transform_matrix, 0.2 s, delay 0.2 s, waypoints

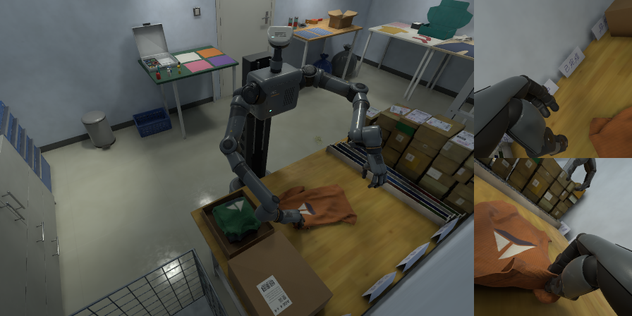R 631 -255 39, 20 38 -90, 43 80 43, 0, tips 15 40 124, 24 52 126, 6 53 125, -13 48 121. L 718 61 250, 0 0 -100, -95 30 0, 40, tips 17 -19 124, 26 -75 125, 6 -75 124, -15 -75 121. Base. Camera 1048 -860 1103, -63 38 -68, 52 85 0
right matrix: -0.881 0.428 0.201 0.631 0.473 0.797 0.376 -0.255 0.000 0.426 -0.905 0.039; gripper: 0.000; thumb: 0.015 0.040 0.124; index: 0.024 0.052 0.126; middle: 0.006 0.053 0.125; ring: -0.013 0.048 0.121
left matrix: -0.304 -0.953 0.002 0.718 -0.953 0.304 0.003 0.061 -0.003 -0.001 -1.000 0.250; gripper: 0.040; thumb: 0.017 -0.019 0.124; index: 0.026 -0.075 0.125; middle: 0.006 -0.075 0.124; ring: -0.015 -0.075 0.121
base: 0.000 0.000 0.000

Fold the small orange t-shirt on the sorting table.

right matrix: -0.880 0.429 0.202 0.631 0.474 0.796 0.376 -0.255 0.000 0.427 -0.904 0.039; thumb: 0.021 0.072 0.109; index: 0.022 0.032 0.116; middle: 0.006 0.043 0.120
left matrix: -0.304 -0.953 0.003 0.718 -0.953 0.304 0.002 0.061 -0.003 -0.002 -1.000 0.214; gripper: 0.039; thumb: 0.017 -0.019 0.123; middle: 0.006 -0.076 0.124
